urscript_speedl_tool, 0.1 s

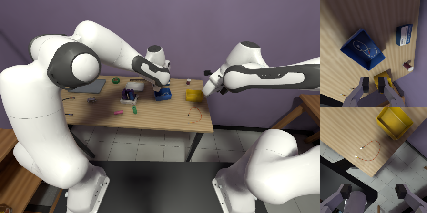R 292 492 528, -17 98 11, 83 8 56, 80. L 22 571 709, 18 96 22, 41 -28 87, 16. Camera 711, 0 76 65, 100 0 0

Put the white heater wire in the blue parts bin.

speedl(in_tool([0.000, 0.000, 0.000, 0.00, 0.00, 0.00]), a=5) # right
rq_move(0) # right
speedl(in_tool([0.002, -0.007, -0.078, -0.42, 0.03, 0.05]), a=5) # left
rq_move(205) # left
